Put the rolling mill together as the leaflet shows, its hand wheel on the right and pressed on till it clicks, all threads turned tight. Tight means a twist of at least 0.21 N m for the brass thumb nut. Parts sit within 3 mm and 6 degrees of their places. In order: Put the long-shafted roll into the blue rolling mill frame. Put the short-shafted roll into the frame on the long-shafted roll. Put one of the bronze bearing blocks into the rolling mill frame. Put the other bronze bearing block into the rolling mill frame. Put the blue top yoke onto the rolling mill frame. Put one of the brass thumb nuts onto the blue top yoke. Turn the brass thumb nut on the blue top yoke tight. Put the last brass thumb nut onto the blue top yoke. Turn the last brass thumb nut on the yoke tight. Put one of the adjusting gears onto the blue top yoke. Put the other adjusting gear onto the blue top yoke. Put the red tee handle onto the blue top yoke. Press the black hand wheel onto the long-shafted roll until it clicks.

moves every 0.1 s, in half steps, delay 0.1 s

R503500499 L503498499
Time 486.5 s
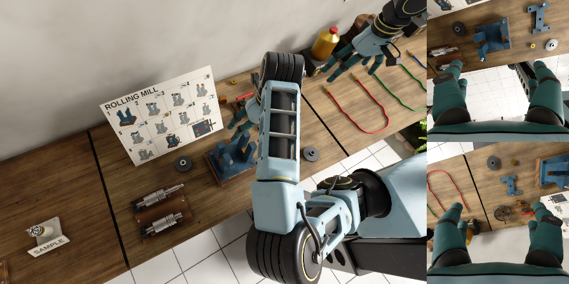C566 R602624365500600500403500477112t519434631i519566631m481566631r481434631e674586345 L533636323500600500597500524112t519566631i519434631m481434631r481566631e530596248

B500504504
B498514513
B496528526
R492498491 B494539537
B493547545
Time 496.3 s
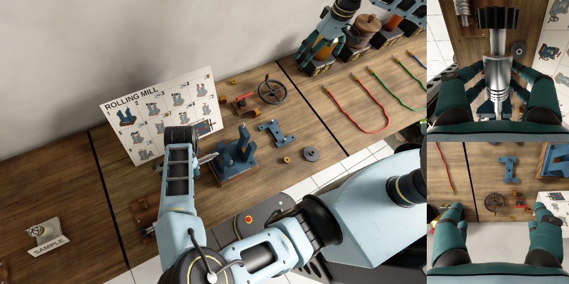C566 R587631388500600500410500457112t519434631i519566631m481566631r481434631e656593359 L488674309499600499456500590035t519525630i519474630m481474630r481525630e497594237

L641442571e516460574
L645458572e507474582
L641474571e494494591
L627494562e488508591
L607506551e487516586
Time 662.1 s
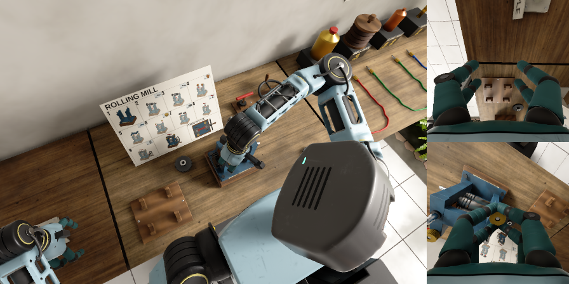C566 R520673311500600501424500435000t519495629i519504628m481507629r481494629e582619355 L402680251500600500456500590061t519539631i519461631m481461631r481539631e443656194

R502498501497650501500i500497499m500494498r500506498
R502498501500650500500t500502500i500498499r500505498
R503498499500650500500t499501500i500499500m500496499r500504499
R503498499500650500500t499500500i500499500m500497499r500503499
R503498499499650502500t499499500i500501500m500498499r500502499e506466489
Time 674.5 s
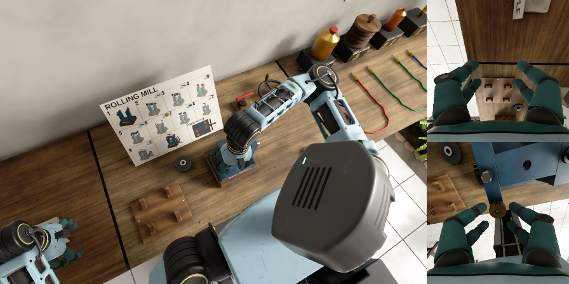C566 R521672308502600493597500524034t518475631i519526631m481525631r481475631e580631357 L402680251500600500456500590061t519539631i519461631m481461631r481539631e443656194

R504498495
R503500497
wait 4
R502498501497500501500t500505500i500494500m500493500r500506500
Rt500511500i500488500m500487500r500512500
Rt500511500i500488500
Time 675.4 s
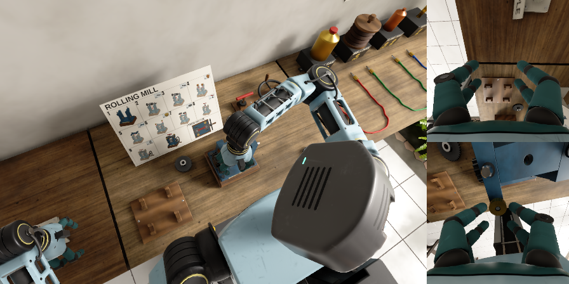C566 R521672307502600491597500524029t518477631i519523631m481522631r481478631e580632357 L402680251500600500456500590061t519539631i519461631m481461631r481539631e443656194

Rt500502499i500495498m500494498r500505498
Rt500513494i500477489m500480490r500519490
Rt500525486i500461475m500467477r500533478
R503498499500502500500t500530482i500455468m500464471r500536472
R501498498500510500500m500471476r500529477
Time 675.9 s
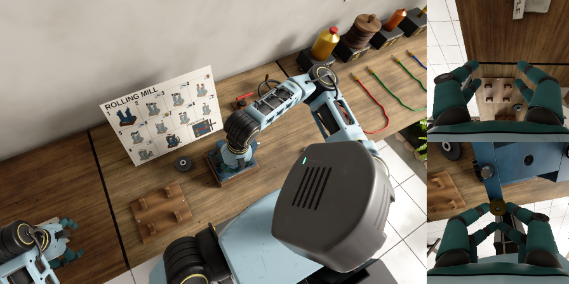C566 R521672307502600491597500524020t518482630i519519631m481505626r481495626e580632357 L402680251500600500456500590061t519539631i519461631m481461631r481539631e443656194

R501498498500518500500t500531483i500454467m500469475r500531476
R499498497502530501500e502488501
R499498497502538501500t501531483i500454466
R499496497500538500500
R499498497500532500500
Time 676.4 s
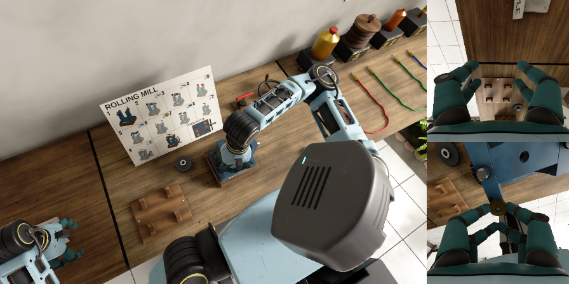C566 R520672307501600491600500508020t517482630i519519631m481504626r481495626e580630357 L402680251500600500456500590061t519539631i519461631m481461631r481539631e443656194

R501498498500522500500
hold
hold
hold
hold
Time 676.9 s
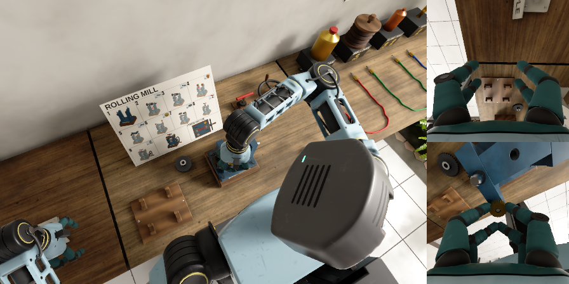C566 R520672308500600491600499496019t519483630i519518631m481504626r481495626e581630357 L402680251500600500456500590061t519539631i519461631m481461631r481539631e443656194

R501498492499512502500
R499498491499526502500
R496498492499542502500
R494498492500550500500
R494498492500550500500
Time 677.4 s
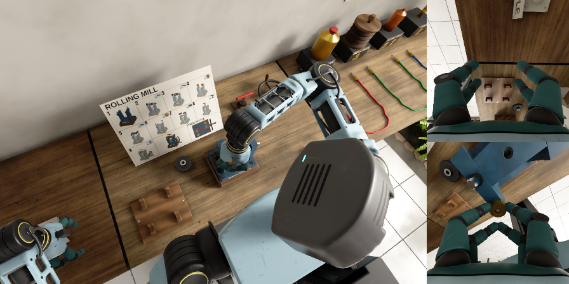C566 R519672308498600491598500478019t519483629i519518631m481504626r481495626e581630357 L402680251500600500456500590061t519539631i519461631m481461631r481539631e443656194

R494498492500544500500
R495498490500532500500
hold
hold
hold
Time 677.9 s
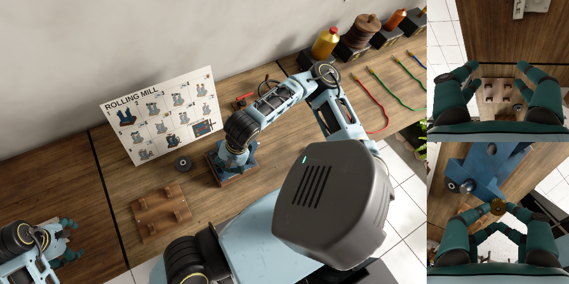C566 R518672308497600492591499459020t519482630i519518631m481504626r481495626e580629357 L402680251500600500456500590061t519539631i519461631m481461631r481539631e443656194

hold
R500498494499512502500
R496498494499526502500e499488497
R495498496499542502500
R492498498500552500500
R494498500500552500500
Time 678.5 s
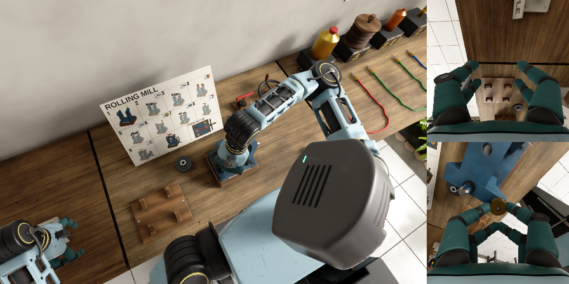C566 R518672308495600492585500447020t518482630i519518631m481504626r481495626e581627356 L402680251500600500456500590061t519539631i519461631m481461631r481539631e443656194

R494498500500546500500
R496498499500532500500
hold
Rt500528486i500458471m500472479r500528480
Rt500530484i500455466m500469475r500531476
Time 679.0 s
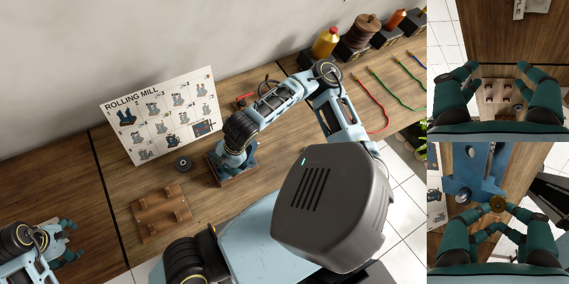C566 R516672308494600493569499428019t518483630i519518631m481504626r481495626e581626356 L402680251500600500455500590061t519539631i519461631m481461631r481539631e443656194

hold
Rt501530483
R504498501500508500500
R503498503500518500500
R503498505500532500500
R502498507502546501500
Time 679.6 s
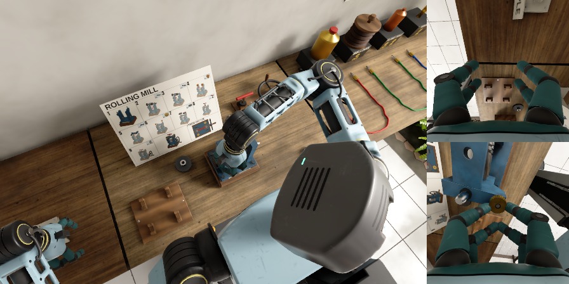C566 R516672308494600493565499424019t518483630i519518631m481505626r481495626e581626356 L402680251500600500456500590061t519539631i519461631m481461631r481539631e443656194

R501498509502552501500
R503498509502550501500
R509498511500538500500
hold
hold
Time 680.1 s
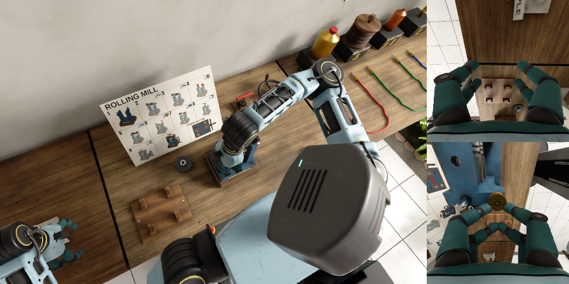C566 R514672309491600495540499408015t518484629i519515630m481505626r481495626e582625356 L402680251500600500456500590061t519539631i519461631m481461631r481539631e443656194

Ri500458468
hold
R515498505503502499500
hold
hold
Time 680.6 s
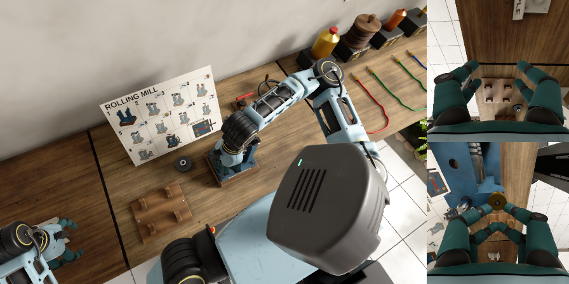C566 R514672309491600496537499407014t518485629i519515630m481505626r481495626e582625356 L402680251500600500456500590061t519539631i519461631m481461631r481539631e443656194

hold
Rt501522489i500466479m500475483r500525483
Rt500506498i500489495m500491495r500509495
Rt500496501i500504501m500501500r500499500
Rt500495501i500506501m500503500r500497500
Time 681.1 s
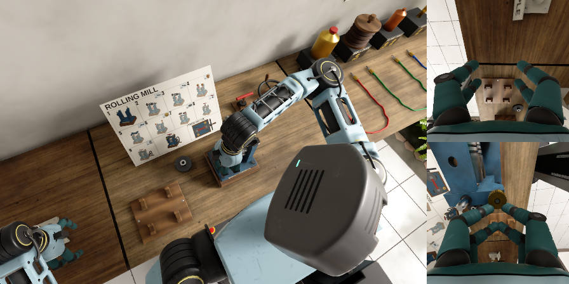C566 R513671309491599496536500407013t517485629i519515630m481506627r481494627e582625356 L402680251500600500456500590061t519539631i519461631m481461631r481539631e443656194

Rt501494500i500506500m500504500r500495500
R511500504t501492501i500506500m500513503r500488503
Rt501492501i500506500m500514504r500486504
Rt501493501m500513503r500487503
Rt501500501i500502500m500508502r500492502
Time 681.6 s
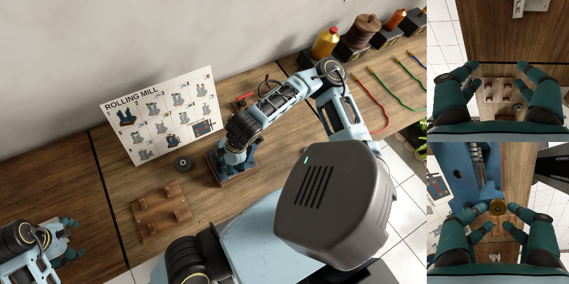C566 R516671310492600496537500407036t518473631i519525631m481520630r481480630e582625356 L402680251500600500456500590061t519539631i519461631m481461631r481539631e443656194

Rm500505501r500495501
hold
hold
hold
Rm500501500
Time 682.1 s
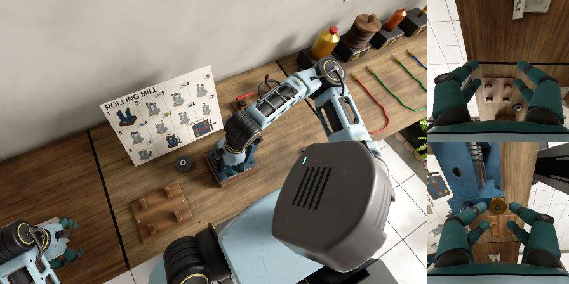C566 R516671310492600496537500407034t519475631i519526631m481524631r481476631e582625356 L402680251500600500456500590061t519539631i519461631m481461631r481539631e443656194

Rr500499500
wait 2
R503496499
R503488499
R506476502500504500500
R510462509499514502500
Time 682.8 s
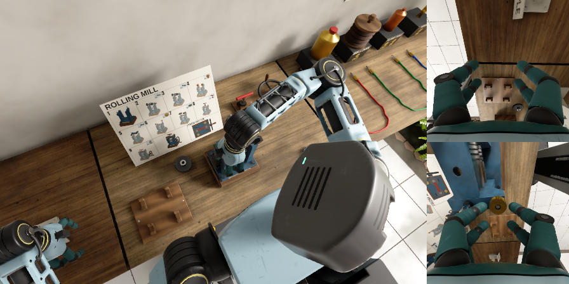C566 R515671310492600496537500407034t519475631i519526631m481525631r481475631e582624356 L402680251500600500456500590061t519539631i519461631m481461631r481539631e443656194

R518454523499532502500t500497500i500502500m500503500r500497500e529472501
R528452538499554504500e549470503
R542460551498578506500i500502500e568472503
R553472563499598508500
R561484570501612509500
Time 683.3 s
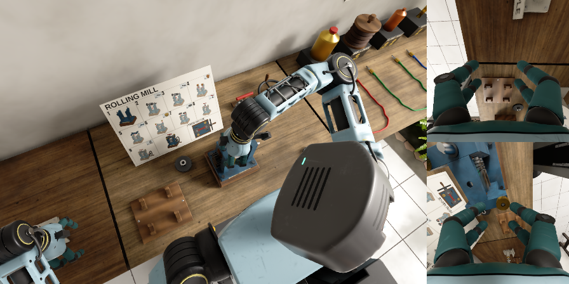C566 R520662316488599499505499400039t519472631i519527631m481528631r481472631e592619357 L402680251500600500456500590061t519539631i519461631m481461631r481539631e443656194

R565492571504620508500
R568494568504622506500
R570494563504622506500e578482485
R572496557507622504500
R576496552509624505500
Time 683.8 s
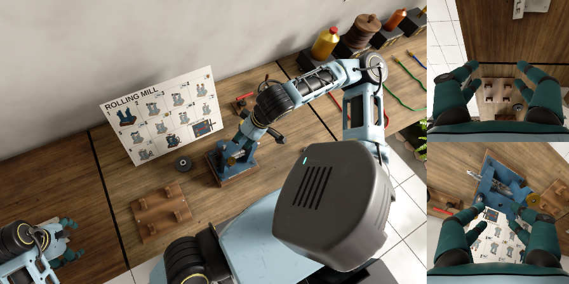C566 R533660331487598512429499430039t519472631i519528631m481528631r481472631e610617355 L402680251500600500456500590061t519539631i519461631m481461631r481539631e443656194

R578502546510624503500
R579510542510624501500
R580522538511624499500e540498488
R584536533509624497500e535504488
R586550528510624495500e535510490
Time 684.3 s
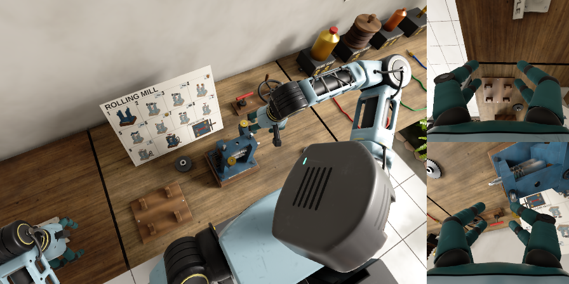C566 R549662340502597524400499509039t519472631i519528631m481528631r481472631e620616352 L402680251500600500456500590061t519539631i519461631m481461631r481539631e443656194

R589562522509622492500
R591568519509622492500
R594570514507622492500
R598570510506624489500
R599572505504624489500
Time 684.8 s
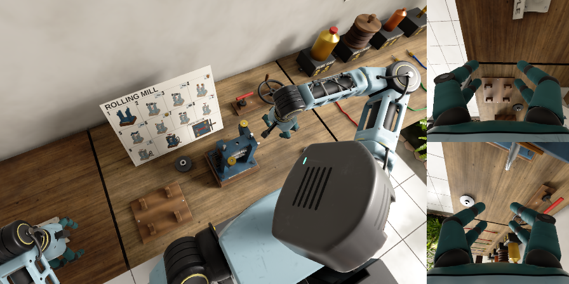C566 R567675345525595517443501582039t519472631i519528631m481528631r481472631e630623349 L402680251500600500456500590061t519539631i519461631m481461631r481539631e443656194

R603572500502624488500e567544463
R605572494502622488500e575542451
R609572489500622487500e586542435
R612572486497622489500
R616572480495624490500
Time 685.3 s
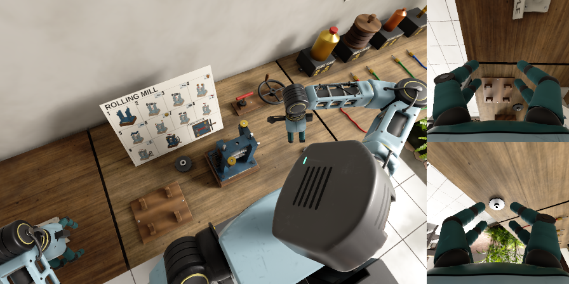C566 R588690344536593489526501597039t519472631i519528631m481528631r481472631e646632339 L402680251500600500456500590061t519539631i519461631m481461631r481539631e443656194

R617572475495624490500
R614568472495618490500
R607562469494606492500e566526374
R589550472494588494500e547520393
R566536477495564496500e531514417
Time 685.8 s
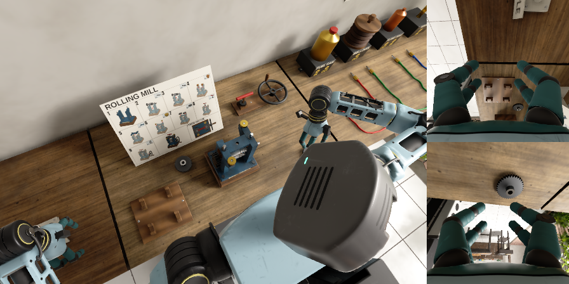C566 R610704338519590460589501546039t519472631i519528631m481528631r481472631e661638315 L403680251500600500456500590061t519539631i519461631m481461631r481539631e443656194

R543522484497540497500e517510447
R523512493e509504471
R509506499501508498500
hold
hold
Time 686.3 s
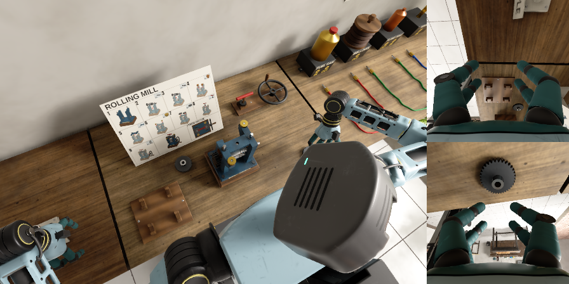C566 R617708336510589455597500523039t519472631i519528631m481528631r481472631e663639308 L403680251500600500456500590061t519539631i519461631m481461631r481539631e443656194

hold
hold
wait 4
R498510499
R498524499
R500544500
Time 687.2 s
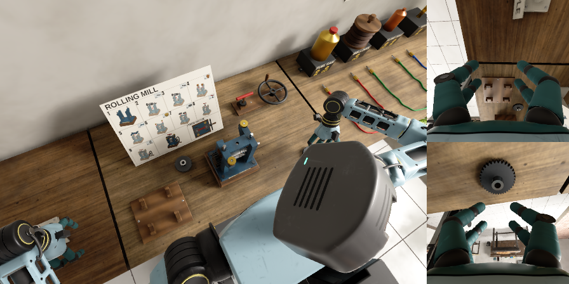C566 R617709336511589455597500523039t519472631i519528631m481528631r481472631e663639309 L403680251500600500456500590061t519539631i519461631m481461631r481539631e443656194

R499560502
R500564500
R500558500
R501542498
R501526498
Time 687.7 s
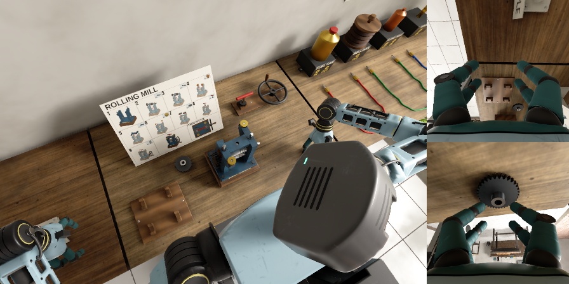C566 R616720336511588455597500523039t519472631i519528631m481528631r481472631e661639315 L403680251500600500456500590061t519539631i519461631m481461631r481539631e443656194

hold
R502506501
R502502501502500501500
Rt500506500i500495500m500494500r500505500
Rt500512500i500489500m500488500r500512500
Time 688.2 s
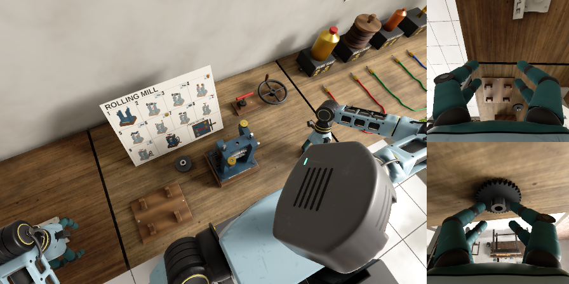C566 R616722336511589456597500523038t518473631i519527631m481527631r481473631e661639315 L402680251500600500456500590061t519539631i519461631m481461631r481539631e443656194

Rt500512500i500489500m500488500
Rt500512500i500489500m500488500r500512500
Rt500505500i500499500m500495500r500505500
Rt500500499i500501500m500495500r500505500
Rt500505498i500494498m500496498r500503499
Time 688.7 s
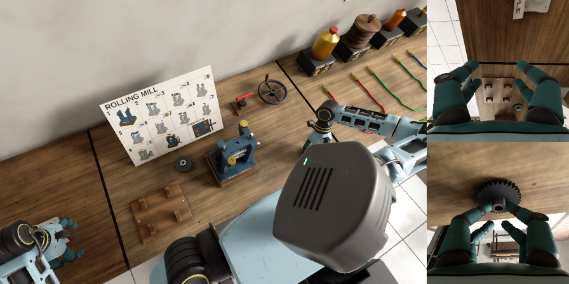C566 R616722336511589456597500524020t518484632i519520631m481513631r481486631e661639315 L402680251500600500456500590061t519539631i519461631m481461631r481539631e443656194

Rt500511496i500483494m500487494r500512495
Rt500517493i500475490m500479489r500520490
Rt500519492i500473488m500479489r500521489
R501502498m500484491r500516491
hold
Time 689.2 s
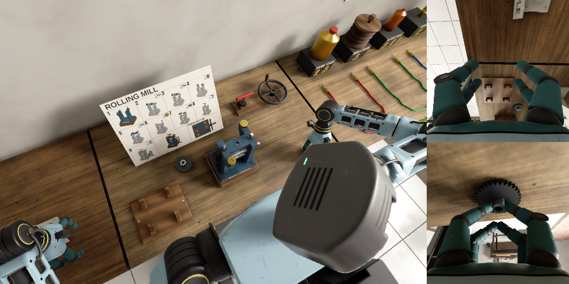C566 R616722336511589456597500524017t518485631i519518631m481504627r481494628e661639315 L402680251500600500456500590061t519539631i519461631m481461631r481539631e443656194

hold
R501496498
R501490498
R492472498499498502500t501515494i500477490m500488494r500513493
R477452499500496500500t501513495i500479492m500491496r500510495
R455428496500492500500t500515494i500476490m500488494r500513494
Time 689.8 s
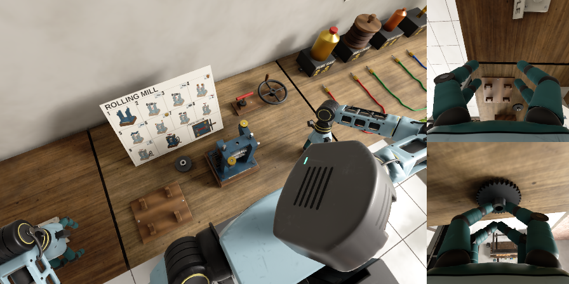C566 R616720336511589456597500524017t519486631i519518631m481505628r481494628e661639314 L403680251500600500456500590061t519539631i519461631m481461631r481539631e443656194

R434412496500488500500t500510497i500483494m500495498r500505498
R411398495500484500500t500509497i500484494m500496498r500504498
R397394494500482500500t500510496i500482493m500493497r500507496
R387392491500480500500t500513495i500479491m500491495r500510495
R384390490498478499500t499514494i500477490m500488494r500512494
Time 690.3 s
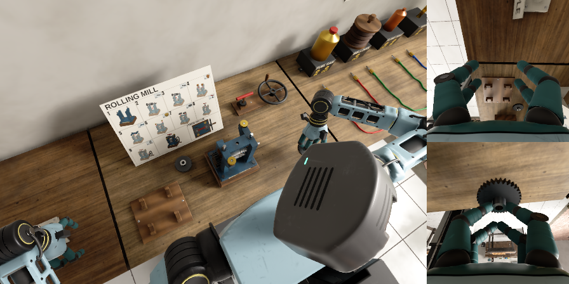C566 R600701336515589458594500533017t519486631i519519631m481505628r481493628e656637325 L403680251500600500456500590061t519539631i519461631m481461631r481539631e443656194

R384390490497478501500t499516493i500474488m500486492r500514492e418454604
R384390490497480501500t500517492i500472487m500484491r500516491e407442600
R384390490499480502500
R384390490500480500500
R384388490499480502500m500485491
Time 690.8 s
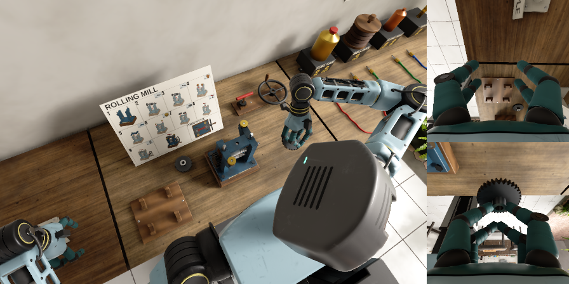C566 R577679334522589461588499547016t519486631i519519631m481504628r481494628e638626345 L402680251500600500456500590061t519539631i519461631m481461631r481539631e443656194

R384392490497480501500
R380402489497480501500
R380418489497480501500e365432528
R386440489499480502500e374434512
R400462491499484502500e390448502
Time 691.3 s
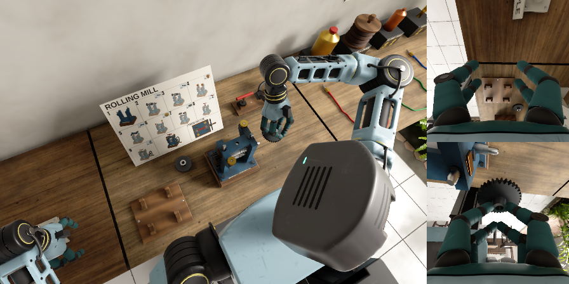C566 R553660333528589464580499560016t519486631i519519631m481504628r481494628e611612354 L402680251500600500456500590061t519539631i519461631m481461631r481539631e443656194

R427484493501488503500e418472501
R453498495499492502500e445488501
R477502499t499516493i501471486
R492502499
hold
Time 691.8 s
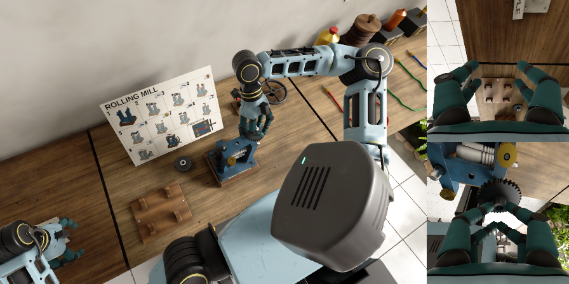C566 R540657332530589465575500566016t519486631i519519631m481504628r481494628e600609354 L402680251500600500456500590061t519539631i519461631m481461631r481539631e443656194

Ri501472486
Ri501472486
Ri501471486
R503502499502500501500i501471486
R503510499504500501500i501471486
R501522496i501472486
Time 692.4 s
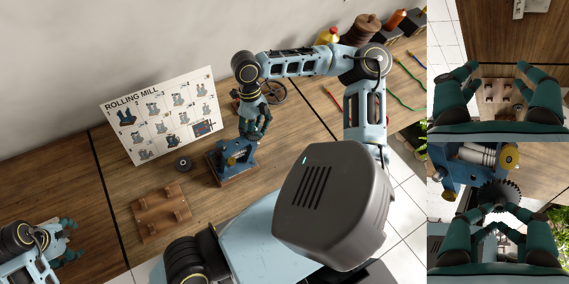C566 R539658332530589466575500566016t518486631i519519631m481504628r481494628e600609354 L402680251500600500456500590061t519539631i519461631m481461631r481539631e443656194

R501530496504500499500i501471486
R501536496i501471486
R503538499i501471486
R503534499i501472486
R503526499i501472486
